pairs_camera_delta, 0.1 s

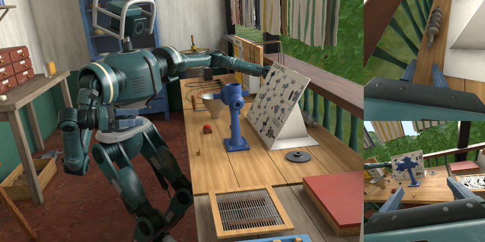R -144 -14 1059, 97 -5 25, 25 29 -92, 110. L 548 -94 1643, 46 77 -44, -83 55 10, 40. Base. Camera 560, -11 -94 -33

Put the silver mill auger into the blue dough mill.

R: position x=+0 y=+0 z=+0 | L: position x=+1 y=+3 z=-5 rotation rx=-0.3 ry=+0.3 rz=+0.8 grip=-10 | base forward=+0 left=+0 turn_left=+0.0
